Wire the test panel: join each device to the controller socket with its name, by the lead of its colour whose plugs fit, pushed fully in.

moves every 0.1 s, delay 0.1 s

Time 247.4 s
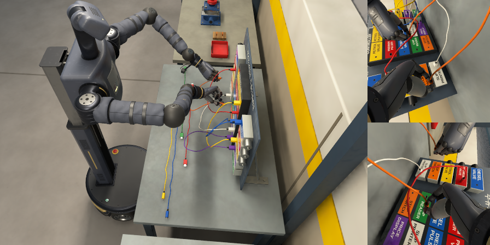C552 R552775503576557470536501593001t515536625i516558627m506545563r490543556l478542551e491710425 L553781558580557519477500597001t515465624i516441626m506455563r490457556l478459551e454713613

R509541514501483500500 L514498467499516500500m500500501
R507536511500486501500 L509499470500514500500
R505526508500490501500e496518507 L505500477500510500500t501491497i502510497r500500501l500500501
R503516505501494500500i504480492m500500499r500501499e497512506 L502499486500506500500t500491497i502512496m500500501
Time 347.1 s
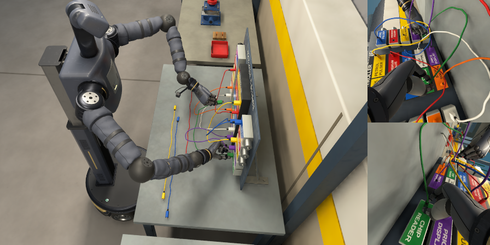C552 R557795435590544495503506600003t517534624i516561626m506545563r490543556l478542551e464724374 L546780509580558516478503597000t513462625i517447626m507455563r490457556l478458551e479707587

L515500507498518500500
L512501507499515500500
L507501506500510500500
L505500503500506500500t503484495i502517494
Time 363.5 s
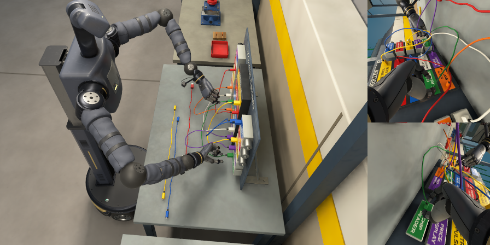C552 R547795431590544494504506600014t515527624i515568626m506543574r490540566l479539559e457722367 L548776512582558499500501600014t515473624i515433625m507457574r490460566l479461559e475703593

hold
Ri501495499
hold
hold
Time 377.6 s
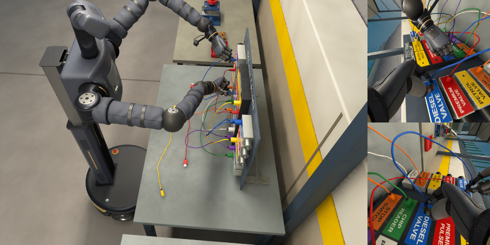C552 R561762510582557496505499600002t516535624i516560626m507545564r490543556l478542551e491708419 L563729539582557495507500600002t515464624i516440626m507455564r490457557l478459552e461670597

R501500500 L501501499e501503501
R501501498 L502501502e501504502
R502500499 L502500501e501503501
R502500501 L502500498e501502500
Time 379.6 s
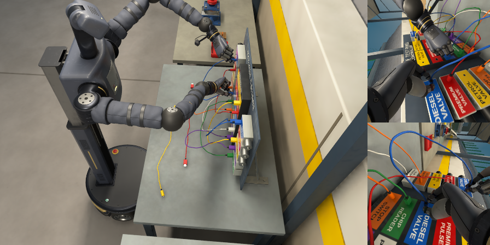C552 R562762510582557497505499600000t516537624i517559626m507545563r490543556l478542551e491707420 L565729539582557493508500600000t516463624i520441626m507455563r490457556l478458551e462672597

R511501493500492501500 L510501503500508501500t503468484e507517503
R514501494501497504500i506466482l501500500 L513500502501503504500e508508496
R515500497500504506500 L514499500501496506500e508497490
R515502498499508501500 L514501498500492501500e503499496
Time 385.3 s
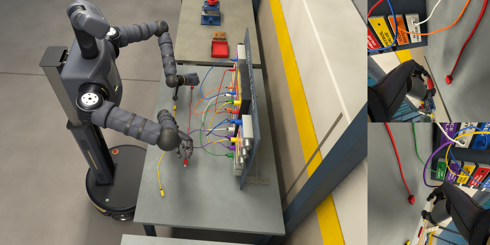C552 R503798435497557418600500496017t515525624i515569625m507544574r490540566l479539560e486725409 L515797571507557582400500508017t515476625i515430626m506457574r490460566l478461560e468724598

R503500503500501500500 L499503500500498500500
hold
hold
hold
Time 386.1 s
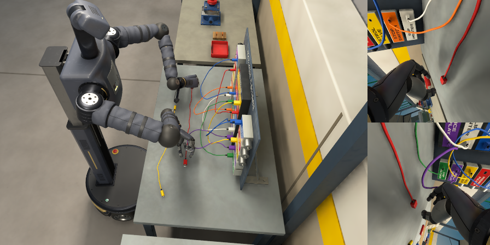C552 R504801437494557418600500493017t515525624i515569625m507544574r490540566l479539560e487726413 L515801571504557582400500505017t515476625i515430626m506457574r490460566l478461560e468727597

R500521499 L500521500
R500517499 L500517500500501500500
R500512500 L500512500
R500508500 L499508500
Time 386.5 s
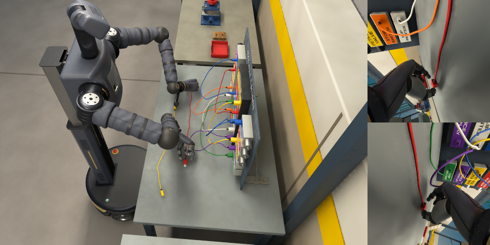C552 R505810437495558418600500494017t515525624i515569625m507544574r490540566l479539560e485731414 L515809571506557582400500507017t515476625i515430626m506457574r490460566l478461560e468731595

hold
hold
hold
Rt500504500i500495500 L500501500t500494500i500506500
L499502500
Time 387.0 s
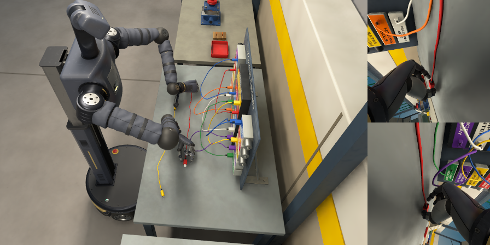C552 R505811437495558418600500494016t515525624i515569625m507544574r490540566l479539560e485732415 L515811571506557582400500507017t515476625i515430626m506457574r490460566l478461560e468732594

Ri500495500 L499502500t500494500i500506500
Rt499503500i500495500 Lt501494500i501507500
R498497500t499503500i500495500 L498497500t501494500i501507500
R495493501t500503500i501495500 L495492499499501501500t501494499i501508499e500493504
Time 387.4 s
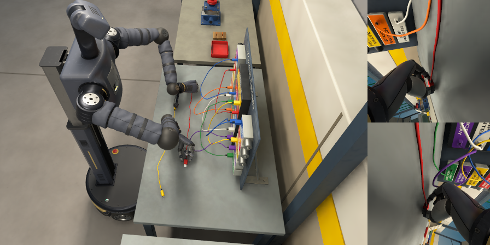C552 R504811437495558418600500494009t515529624i515562626m507544574r490540566l479539560e485732415 L514811571506557582400500507007t515468625i515437626m506457574r490460566l478461560e468733594

R490487501500499500500t500501500i500498499e502492498 L491485497500502500500t501494498i501507498m500500499l500500499e499489507
R487481501499498500500t501507498i501492497m500500499r500500499l500501499e503488497 L486478494500503500500t501489496i502511496m500500497r500500497l501500497e498488508
R485472500499496500500t501514496i502486495m500500497r500500497l501500497e505479496 L484470491500506500500t501491497i501509497e496485512
R484465499500493500500t502517495i503484494l501500497e509467499 L484463487500509500500i501508497m500500497r500500497l501499497e496482511
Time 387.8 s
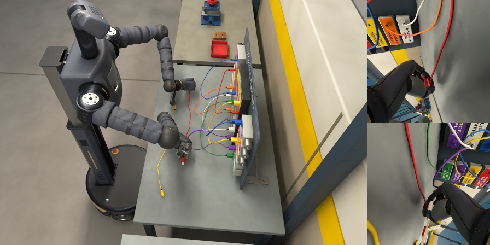C552 R500804437497557418600500496007t515530624i516560625m507544574r490540565l478539559e486729414 L510804569509558581401500511005t515468625i516439626m506456572r490460564l479461558e467729597

R488461496500490500500i503484495m500500497r500500497l501501497e508459496 L487459482500512500500t501490497m500500497r500500497l501500497e498479510
R494460493499488500500m500500497r500500497l501500497e504460490 L491457478500515500500t501489497i502510497m500500497r500500497l500500498e499477508
R501463490499486500500m500500497r500500497l500500498e500461483 L497457474501516500500t501488496i502512496m500500497r500500497l500500498
R508467489500484500500m500500497r500500497l500500498 L501460471501517500500t501490497i501511497m500500497r500500497l500499498
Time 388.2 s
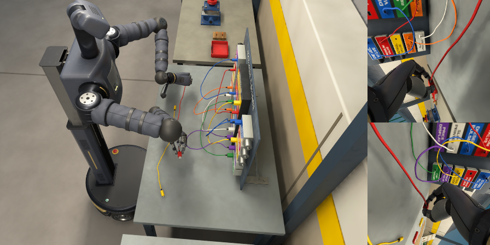C552 R497788435511557419599499512006t515530624i517559625m507544570r490540561l479539555e489714411 L506786561525558578405500530005t515468624i516438626m506456569r490460560l479461555e466720601

R515471487500483500500 L506464469500518500500t501491498i501509498m500500497l500499498
R521475485500483500500m500500497r500501497l500501498 L510467469500519500500t501492498i501508498m500500497r500499498
R525480484500483501500e480469462 L513470469500519500500l500499499e505478498
R528484483500482501500m500500497l500501498e472480452 L516473469500519500500t501491498i501509497m500499498r499498499e504477498
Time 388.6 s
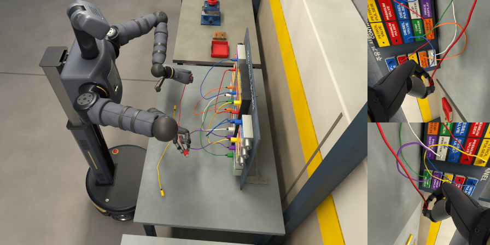C552 R505776430530557424593500537006t515530624i517559626m507544566r491540558l479540553e485697401 L510771548545557569416500555006t515468624i516438626m506456565r490460558l479460552e467712602

R531487482500481500500m500500497r499501499e465490447 L519476469500519500500t501492498e501479498
R533489481500481499500e460497447 L522479470500519500500t501491497e500481499
R534490483500481499500e458502451 L524480472499519500500t501489497i501510497r500499499e498481500
R535491485500481500500m500501499r500502499l500501499e459506459 L525482475499519500500t501487496i502512496l500499499
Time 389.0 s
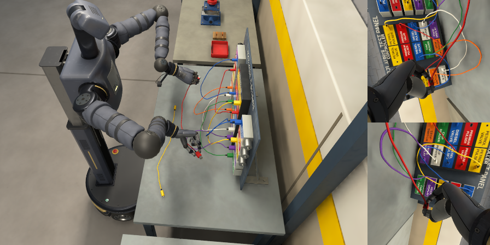C552 R519771423549557434580500560006t515530624i517559626m507544563r490541557l478541552e471691380 L519761534562557554434499576006t515468624i516439626m506455564r490458557l478459552e468702601

R535493488500481500500e462510465 L526484478499519500500t501486496i502513496m500500499r500499499
R535493489500481500500e468512474 L528485480500519500500t501484495i502515495
R533493491500482500500e475512481 L530486481500519500500t502483494i503516494
R531492494501482500500e482509487 L530487481499519500500
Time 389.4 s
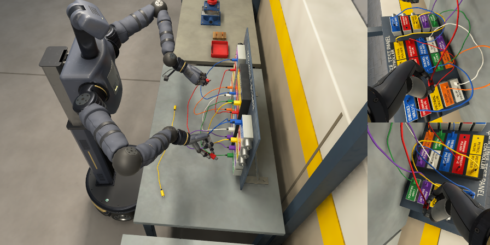C552 R534767419565557450560501580006t515530624i517559626m507545562r490543556l478542551e456695365 L531754524574557535458499591005t515467624i515439626m506455563r490457556l478458551e467695601

R528490500501482500500e489505492 L530488483499519500500t502484495
R524487506501482500500e494502496 L530489485500519500500i502517494
R518483512501483500500e499496500 L529490488500518500500
R514479517501484500500 L527491489499516500500
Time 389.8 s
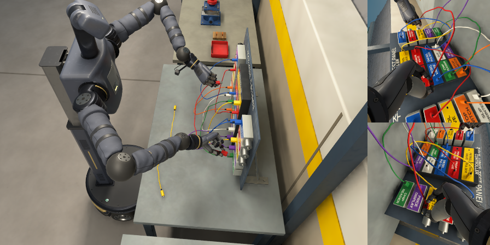C552 R545763420576557469538500593006t515530624i517559626m507545562r490543556l478542551e451697362 L545749516581557514484499599005t515467624i516439626m506455563r490457556l478458551e468689599

R510474522500485500500 L523492492499513500500
R507473523500486500500 L518494494499511500500t502489497i502512497
R506473522500488500500 L514495497500508500500t501493498i501508498
R504476520500490500500 L510497498500506500500m500500501
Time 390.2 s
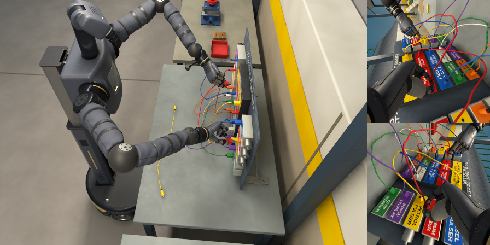C552 R550752430581557486517500599006t515530624i517559626m507545562r490543556l478542551e454689365 L554746512582558498502500600006t515467624i516438626m506455563r490457556l478458551e471683593

R502483515500493500500 L507498498500504500500r500500501l501501501
R501490509500496500500 L504499499t501492498
R501495505 L501500500500501500500
R500496502 L500500500
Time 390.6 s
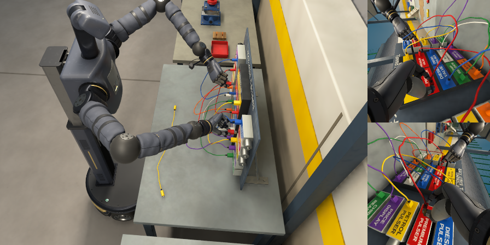C552 R551746436582557493508500600006t515530624i517559626m507545562r490543556l478542551e456681369 L557746511582558494507500600006t515468624i515438626m506455563r490457557l479459552e472681590

hold
hold
hold
hold
R502500502498501501500t502518494i502483493 L503499501500501500500t501491498
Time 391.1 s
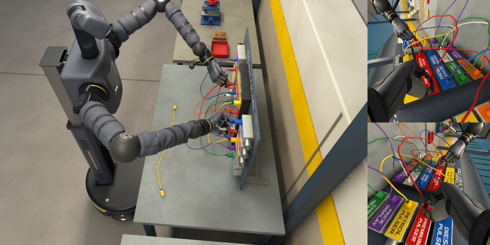C552 R551745436582557494508500600006t515530624i517559626m507545562r490543556l478542551e456680369 L557746511582558494508500600006t515468624i515438626m506455563r490457557l479459552e472681590

R505500503497502501500i502482493 L507498501501501500500i502509497
R506499503497501500500 L507498500r500500499
R505500502 L505499498i501509497
R503499499 L502500501
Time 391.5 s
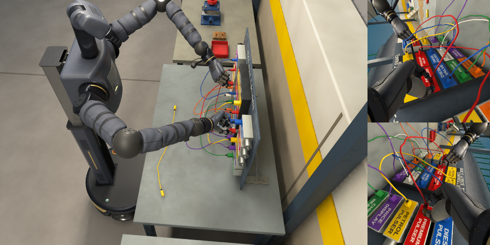C552 R552745437582557491509503600006t515531624i516559625m507545562r490543556l478542550e458678371 L559745511582558494508499600006t515468625i516439626m506455564r490458557l479459552e473679588

R501499496 L501500504
R501500499 L501500501
R502501504 L501501496
R503502501 L502501498
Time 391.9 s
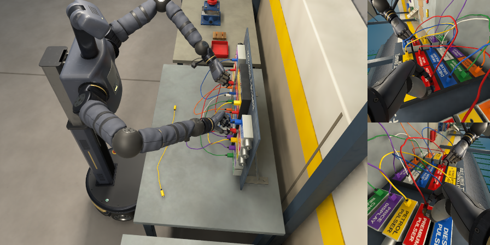C552 R553745436582557491509504600006t515531624i516559625m507545562r490543556l478542550e459678372 L560745511582557494509499600006t515468625i515439626m506455564r490458557l479459552e473679588

R502501495 L503501504
R502500498 L502500503
R502500502 L501500498
R504500501500501501500 L503500497
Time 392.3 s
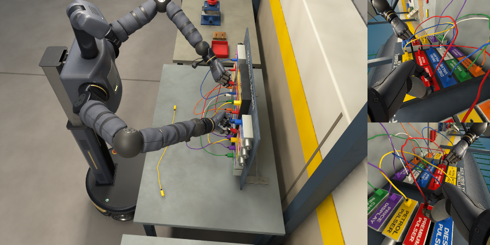C552 R553745436582557491509504600006t515531624i516559625m507545562r490543556l478542551e459678372 L560745511582557494509499600006t515468625i515439625m506455564r490458557l479459552e474679587

R505500499 L504500499
R506500498 L505500501
R507501498 L506500502t500489497i502511497m500500499l500499499
R507501498 L506501501t500487496i502512496
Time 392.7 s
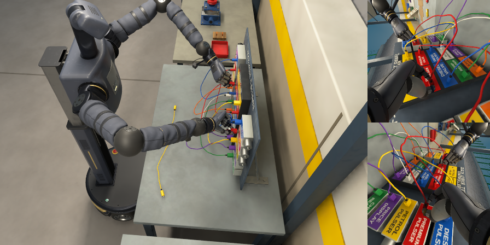C552 R554745436582557490509504600006t516531624i516559625m507545562r490543556l478542550e460678373 L561745511582558493509499600006t516468625i515439625m506455564r490458557l479459552e474679586

Lt500485495i502514495r500499499
Lt500484495i502516495
Lt500482494i503518494
L505501501t500481494
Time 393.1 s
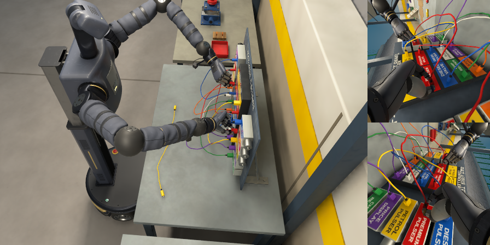C552 R555745436582557490509504600006t516531624i516559625m507545562r490543556l478542550e460678373 L561745511581558493509499600005t516467624i515439625m506455563r490457556l478458551e475679586

hold
hold
hold
hold
R506502497500500499500t501522493i504478491m500500501 L507502501500501500500t500478492i503523491
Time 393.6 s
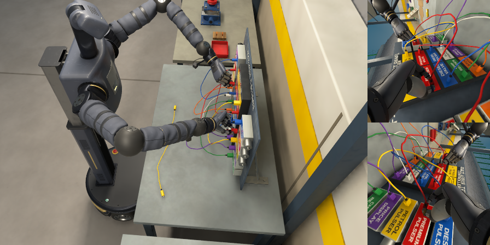C552 R555745436582557490509504600006t516531624i516559625m507545562r490543556l478542550e460678373 L561745511581558493509499600005t516467624i516439626m506455563r490457556l478458551e475679586

R507503495500498497500t503532486i507469484l500500501 L508502502500502500500t502468485i505533484m500500501
R509504493499494494500t503535484i507466481 L510502504501505500500t503465483i507535482
R511504492498492494500 L512502504501508500500
R513502493498497497500 L513501502502503503500
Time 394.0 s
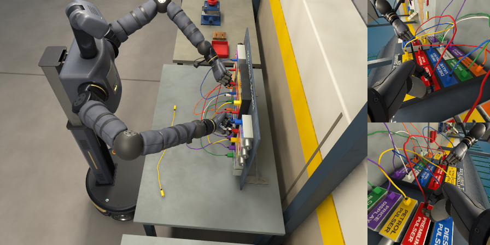C552 R555745436585553494505504600005t517532624i516559625m507545563r490543556l478542551e459682371 L562745512581558490513499599004t515466624i516439626m506455563r490457556l478458551e475679585

R515501497498504499500t502535484i507465481 L515501500502496506500m500500499
R515503499498508496500 L515502498502492501500
R514506499498508491500 L514505498501492494500
R513506497499502489500 L514506501500498491500
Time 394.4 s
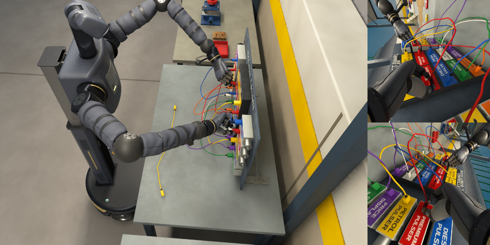C552 R556745436587548492506506600005t518532624i516559625m507545563r490543556l478542551e460685370 L563745511579561492513498599004t517466624i516439626m506455563r490457556l478458551e476675580

R513507494499496491500 L515507504500504492500
R514505494499496498500 L516506504500504498500
R515502495500499504500 L516503502500501504500
R515502495500501504500 L514501502501499505500
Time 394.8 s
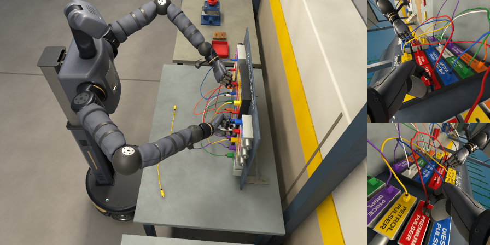C552 R556746436592539493504506600005t518532624i516559625m507545563r490543556l478542551e458695366 L564746511583554490515497599003t517465624i516438626m506455562r490457556l478458551e476682585

R515502495
R515503495 L514503502
hold
hold
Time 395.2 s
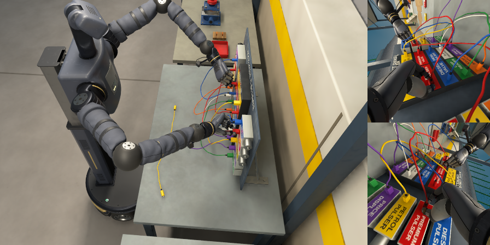C552 R557745435590542494504506600005t518532624i516559625m507545563r490543556l478542551e459691368 L564745511581558490515497599003t518465624i516438626m506455562r490457556l478458551e477678582

hold
hold
R507501497t501534485i506467483 L506501501t500479492i503523491
R500500499t500522492i504479491m500500502r500498502l500500501 L500500500t500496499i501504499
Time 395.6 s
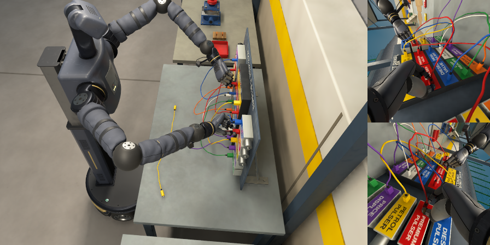C552 R557745435590542494504506600005t518532624i516559625m507545563r490543556l478542551e459691368 L564745511581558490515497599003t518465624i516438626m506455562r490457556l478458551e477678582

R498499500t498505499i500497498m499499505r500499504l501498505 L498499500t501501500i501499500
R495501500t496496500i495506499m499500508r500499506 L495499500t501502500i501498500
R490504500t495496500i490508499r500499505l500499504 L489499501t500503500i500498500
R487505499t497496500i495506500m500500505l500499503 L483499501500498500500t500505500i500497500m500500502r500501501l500501501
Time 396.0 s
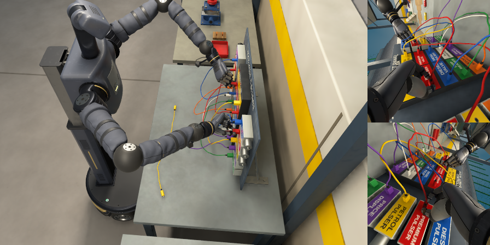C552 R556745435590542493505506600008t517530624i518562625m506544568r490542560l479540555e457691366 L563745511581558491514496599007t518467624i516435626m506455562r490457556l478458551e475677584

R486513494500502501500t499498500i498503500m500499504r500500502l500500503 L477499502500494499500t498505500m500501506r500501502l500500503
R486522489500503501500i499500500r500500502 L472500501500490500500t498503500i499500499m500502507r500502506l500501504
R488533483500504500500t501500500i500499500r500500502l501500502 L468503500500486500500t498501500m500501507r500501504l501503504
R490540479501505500500 L466504500500484500500m500501504r500501507l501502505
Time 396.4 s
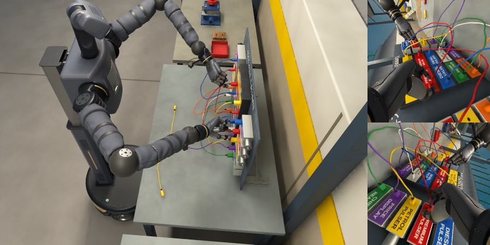C552 R550751433590543491507507600013t514527624i515567625m506544574r490541564l478540559e453696363 L554745512582557498506496600013t516473624i516433626m506457568r490458559l478459554e471678590

R491544476501506501500r500499501 L465508501500482500500m500500502r500501505
R490543476501506501500 L466512502499481500500m500500502r500501503l500500502
R486539477501507500500e482530494 L468519504499481500500r500500501l500500501
R482534477501509500500 L469523505500481499500l500500501
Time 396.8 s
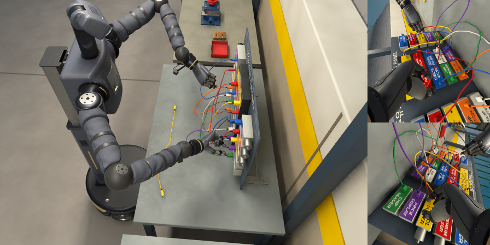C552 R546768423588544484515505599013t515527624i515567625m506544574r490540566l479539560e447711359 L539749513580558518480497598012t515473624i515434625m507458572r490460565l479461558e470686596

R475525477501512501500i500498500 L470525504501481499500m500499501
R468519476502514502500i501497500m500499499 L470526504500481500500m500499501
R461517472502516503500m500498498 L471527504500481500500e517524478
R456518468501518503500i502493499m500498498 L472528502501481500500
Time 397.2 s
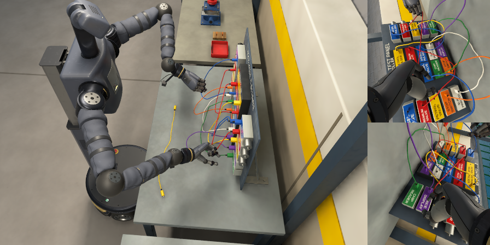C552 R538776415585544471531502595017t515527624i514571626m506546577r490540566l479539560e438717356 L525759517572557538454498589012t515473624i515434625m507457573r490460566l478461559e475697592

R452520464501519504500i502488499m500497497 L473528499501481499500
R458505473502517500500i500496499m500499498 L473527499501481499500
R459505483501517501500i499501500m500499499 L473528506500481500500
R460506491501517501500 L474530511500481500500e507535474
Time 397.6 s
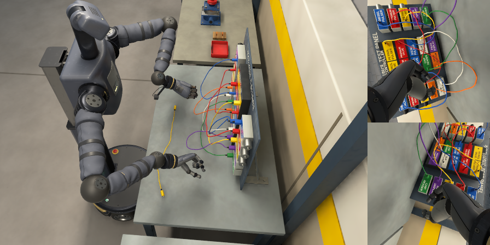C552 R519782401572549451556500583012t515527624i516564625m506544575r490540566l479539560e426716352 L513771517560557557432499573013t515473624i515434625m507457574r490460566l478461559e482710581

R460510495502517502500 L475530510500481500500e504535475
R458514495502518502500 L475529505500481500500e503531473
R457516494502518502500 L476528502500481501500e513500455
R457517495502518501500 L478526503500481500500e519476439
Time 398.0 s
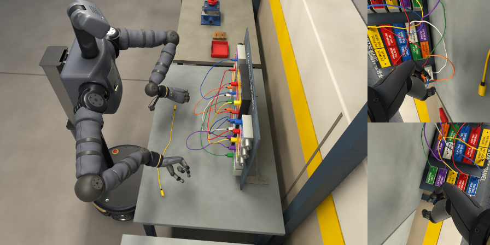C552 R501785398557552436575500566012t515527624i515565625m506543574r490540566l479539560e423716352 L501784522542558570414499551013t515473624i515434625m507457574r490460566l478461559e484725571

R460518496502518501500 L483522506501481499500e514477442
R464518496502518502500 L484520506501481500500e506491457
R472517495502516502500 L487517505500483500500e501501470
R479516496501514501500 L489514503499485500500e500503481
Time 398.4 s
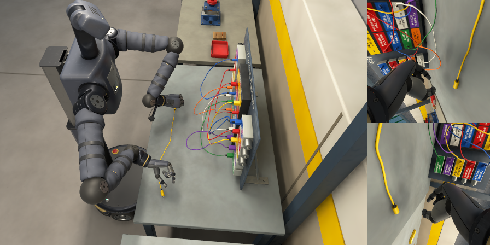C552 R483793395538555426589499545012t515527624i515566625m506543574r490540566l479539560e425723353 L492794524522557579404500527013t515473624i515434625m507457574r490460566l478461559e489718549

R488512496501510501500 L492510502499490501500e499505490
R494508497501506501500e508506504 L495506501500494501500e498504495
R498504499500503500500e506502502 L498503501500497500500e500502498
R500502500500502500500 L500502501500498500500
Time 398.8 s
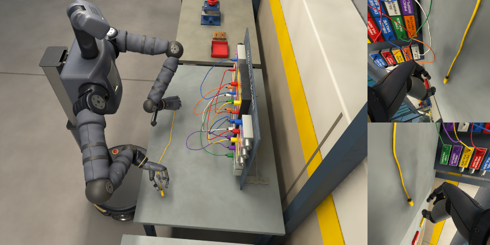C552 R476799393525557422595500531012t515527624i515566625m506543574r490540566l479539560e428728355 L488798525509557581401500511013t515473624i515434625m507457574r490460566l478461559e489720543

hold
L499500500
hold
hold
R500505500500499500500 L500505500
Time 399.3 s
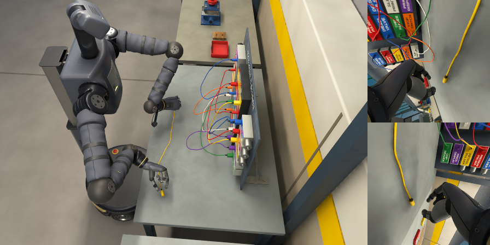C552 R476799393524557422596500529012t515527624i515566625m506543574r490540566l479539560e429728356 L488799525507557582400500509013t515473624i515434625m507457574r490460566l478461559e489720543

R500510500 L500511499
R500517500500499500500 L500518499500499500500
R500522500500499500500 L501522498500498499500
R500522500 L501522499
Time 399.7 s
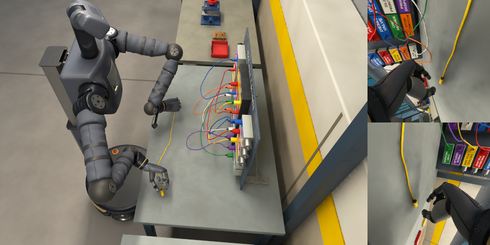C552 R476803393525557422595500530012t515527624i515566625m506543574r490540566l479539560e430730356 L488803525507557582400500508013t515473624i515434625m507457574r490460566l478461559e488723542

R500518500500499501500 L500518499500499500500
R500512500 L500513500
R499508500 L500508500
L500503500
